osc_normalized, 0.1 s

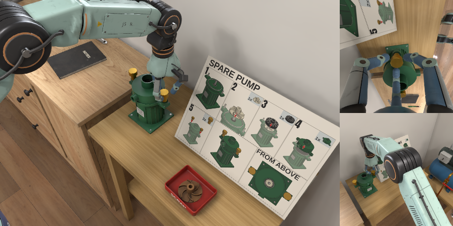R 613 74 957, -1 0 -100, -91 42 1, 37, tips 0 -26 147, 23 13 146, -23 13 147. Camera 274 -511 1625, 34 56 -75, 84 -54 -2

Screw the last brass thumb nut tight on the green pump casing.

[-0.002, -0.002, 0.003, 0.004, -0.001, 0.052, 0.61, 0.000, 0.000, 0.000, 0.000, 0.000, 0.000, 0.000, 0.000, 0.000]
